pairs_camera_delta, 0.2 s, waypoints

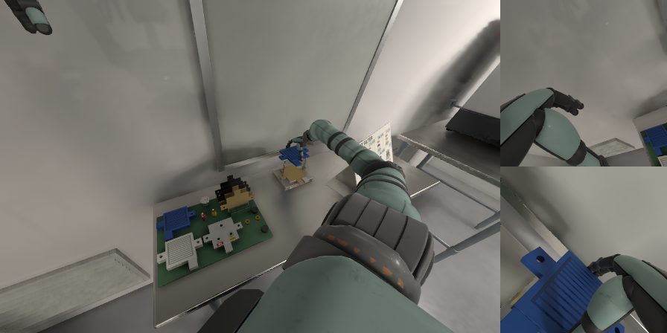R 220 -64 831, -4 77 64, -43 -59 68, 81, tips 13 -17 100, 18 95 101, 4 95 103. L -258 -175 203, 0 75 66, 72 46 -52, 81, tips 13 10 103, 18 -89 104, 3 -90 105. Base. Head -46 41. Camera 692, 0 -75 -66

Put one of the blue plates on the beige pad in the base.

R: position x=+18 y=+9 z=+21 rotation rx=+3.4 ry=+2.3 rz=+0.3 thumb thumb_x=+0 thumb_y=+27 thumb_z=+5 index index_x=-2 index_y=-23 index_z=+5 middle middle_x=+0 middle_y=-16 middle_z=+2 | L: position x=+0 y=+0 z=+0 | base forward=+0 left=+0 turn_left=+0.0
